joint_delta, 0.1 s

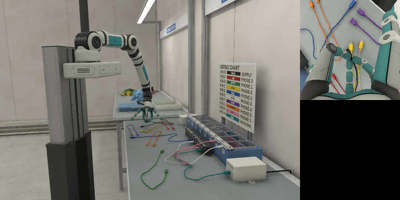R joints -73 81 71 -17 57 -16, 252 433 922, 10 -50 -86, -18 84 -51, 9, tips 0 -11 131, 104 -34 136, 9 10 133, -9 10 133, -107 -35 135. Torso joints 994. Base. Camera 770 -1275 1366, -27 95 -16, 96 27 -3

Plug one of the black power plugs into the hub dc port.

R496478561422452461498t500500500i503499497m498500499r502500499l497499497 B500500500
